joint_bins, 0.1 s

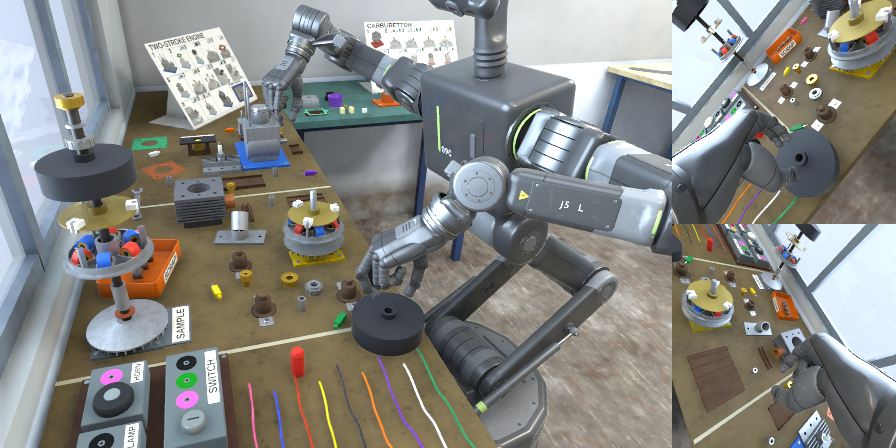R joints 148 83 -107 130 -81 75 -155, 393 -281 205, 0 0 -100, 91 42 0, 11, tips 15 28 124, 15 65 125, 6 43 74, -10 40 66, -21 39 59. L joints 122 80 -106 132 80 -57 26, 425 250 88, 0 -1 -100, -86 50 0, 38, tips 15 -20 125, 24 -74 126, 6 -73 126, -10 -40 66, -21 -39 59. Torso joints 165. Base. Camera 779 758 555, -39 -78 -50, -90 44 1

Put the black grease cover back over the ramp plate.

128 128 128 128 128 128 128 30 128 128 128 128 128 128 128 128 128 128 128 128 128 128 128 128 128 128 128 127 128 128 100 128 128 128 128 128 128 128 128 128 128 128 128 128 128 128 128 128 128 128
